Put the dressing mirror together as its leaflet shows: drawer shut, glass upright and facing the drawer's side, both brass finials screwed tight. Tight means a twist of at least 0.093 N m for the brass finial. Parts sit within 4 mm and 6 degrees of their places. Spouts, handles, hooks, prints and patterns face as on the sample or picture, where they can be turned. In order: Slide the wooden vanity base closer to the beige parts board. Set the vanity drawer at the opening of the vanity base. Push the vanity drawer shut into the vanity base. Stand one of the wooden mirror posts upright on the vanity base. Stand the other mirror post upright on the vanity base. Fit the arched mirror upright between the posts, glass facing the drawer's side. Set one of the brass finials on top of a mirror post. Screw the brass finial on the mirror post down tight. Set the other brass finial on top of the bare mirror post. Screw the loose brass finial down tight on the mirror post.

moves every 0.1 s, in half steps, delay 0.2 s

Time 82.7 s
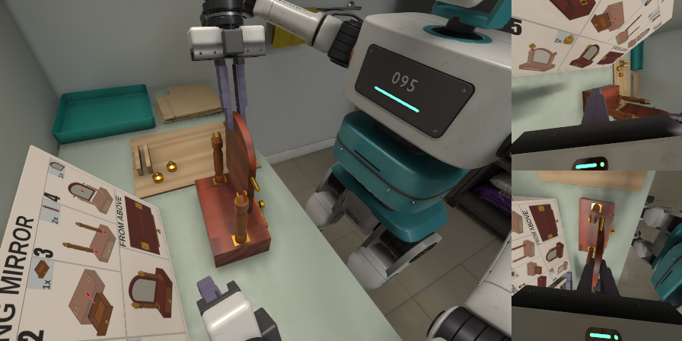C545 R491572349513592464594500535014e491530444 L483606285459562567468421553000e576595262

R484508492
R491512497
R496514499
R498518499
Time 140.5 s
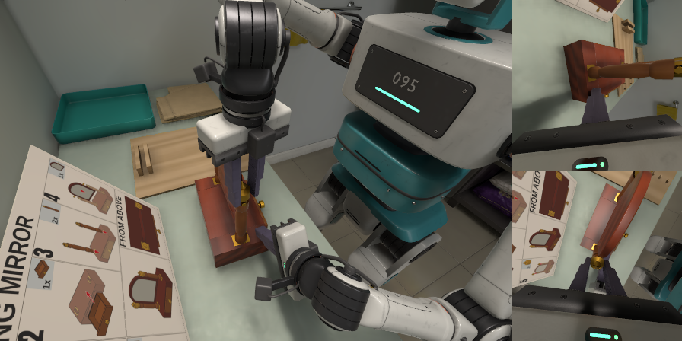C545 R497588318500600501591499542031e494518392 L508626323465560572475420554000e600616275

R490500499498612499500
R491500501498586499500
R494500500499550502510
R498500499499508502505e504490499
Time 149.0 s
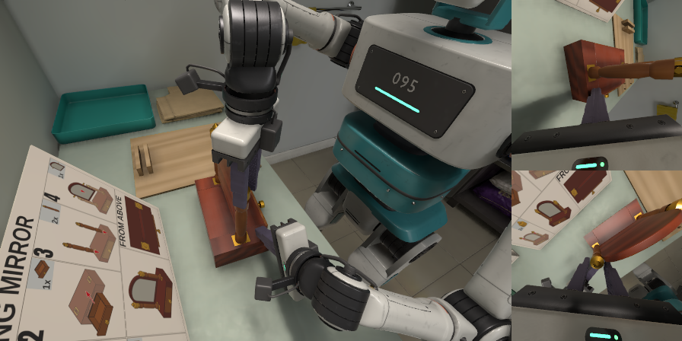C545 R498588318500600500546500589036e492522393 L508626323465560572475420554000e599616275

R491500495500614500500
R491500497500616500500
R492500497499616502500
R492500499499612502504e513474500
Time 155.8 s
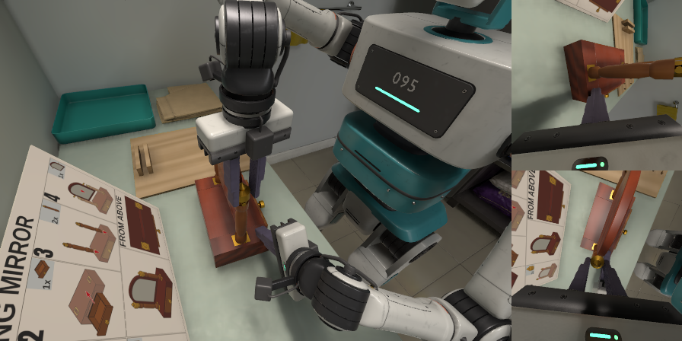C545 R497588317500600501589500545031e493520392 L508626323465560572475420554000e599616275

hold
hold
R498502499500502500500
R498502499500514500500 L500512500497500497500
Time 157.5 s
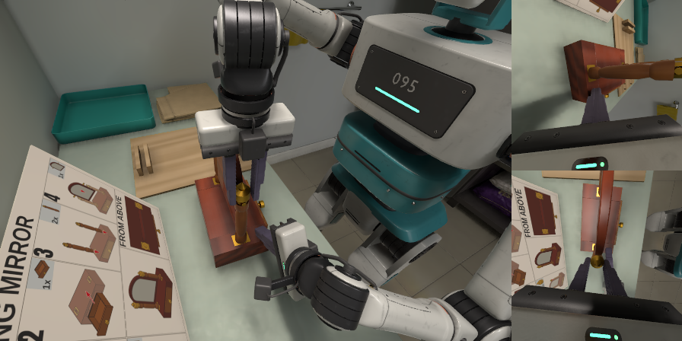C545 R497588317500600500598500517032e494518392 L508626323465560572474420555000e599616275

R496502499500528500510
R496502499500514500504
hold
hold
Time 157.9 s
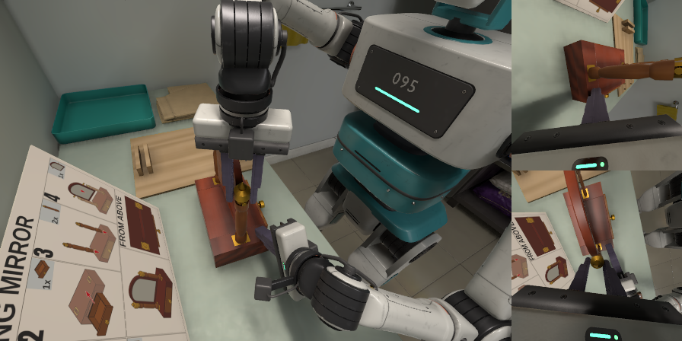C545 R497588317500600500600500495031e494518392 L508626323465560572475420554000e599616275

hold
hold
hold
hold
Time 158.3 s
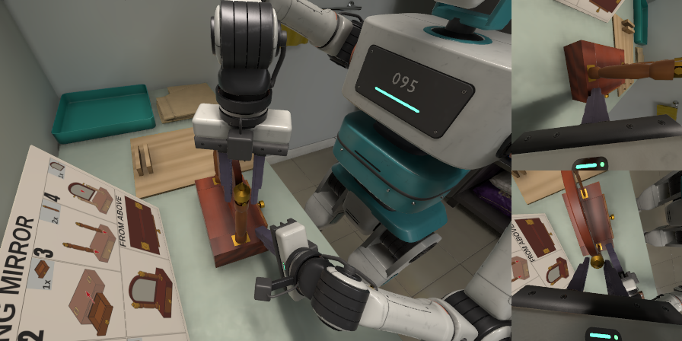C545 R496588317500600500600500493036e494517392 L508626323465560572475420554000e599616275

R498486499500500500503 L501508498
R499470497500500500510 L504490495
R502448494 L509464484
R505428491500500500533e520464492 L515440475
R504420493 L530442468
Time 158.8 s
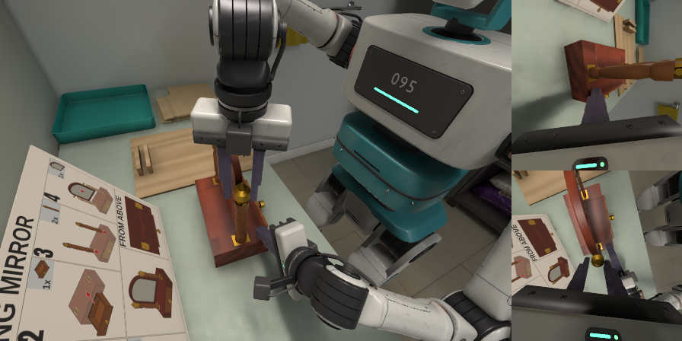C545 R496585317500600500600500493037e495516392 L508625323466561571473421555000e599616274

R502422494 L548454463500500500540e523492476
R501442496 L566472461500500500540
R500462500 L576486462500500500540
R502482501 L562496472501500498540
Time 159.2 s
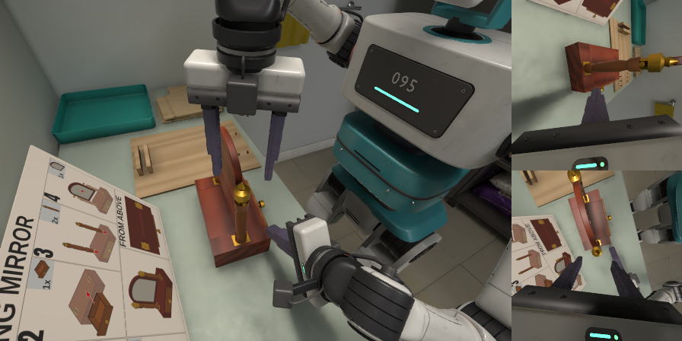C545 R497566315500600500600500493070e500508390 L516613315466562571473421556000e604613267

L541500484501502498540
L519502494500502500524
L505502497
hold
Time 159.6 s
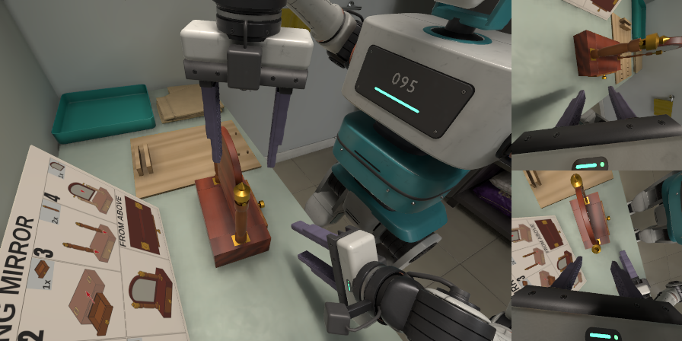C545 R497563315500600500600500493070e501507390 L528611310466562571473422556067e613612265

hold
hold
hold
hold
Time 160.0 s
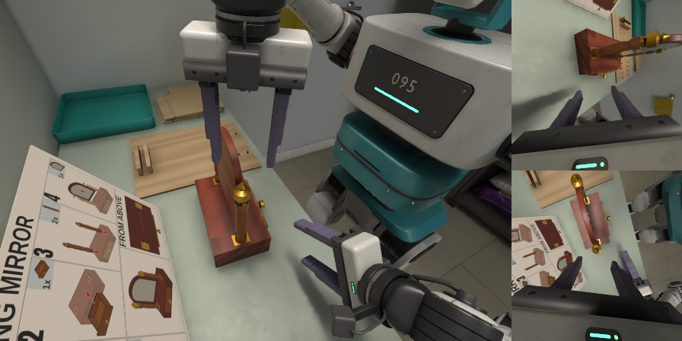C545 R497563315500600500600500493070e501507390 L528612309466562571473422556070e613612265

hold
hold
hold
hold
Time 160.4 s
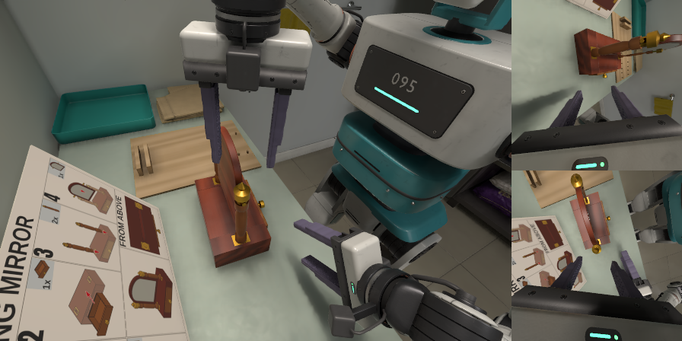C545 R497563315500600500600500493070e501507390 L528612310466562571473422556070e613612265

done
